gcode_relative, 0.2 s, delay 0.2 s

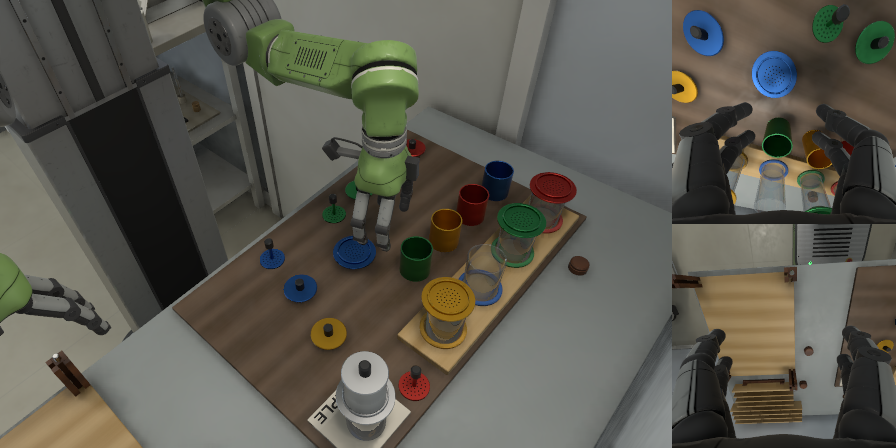R 344 -305 214, 0 0 -100, 0 100 0, 126, tips 18 -74 147, 18 74 147, -18 74 147, -18 -74 147. L 420 179 96, 1 1 -100, -36 93 1, 71, tips 19 43 147, 18 -43 147, -18 -43 147, -18 44 147. Base. Camera 786 -260 702, -50 46 -73, 72 70 -5

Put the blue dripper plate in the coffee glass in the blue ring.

T2 G91 G1 X-6.7 Y-6.1 Z-18.0 A-0.1 B-0.1 C-0.5 S70.0
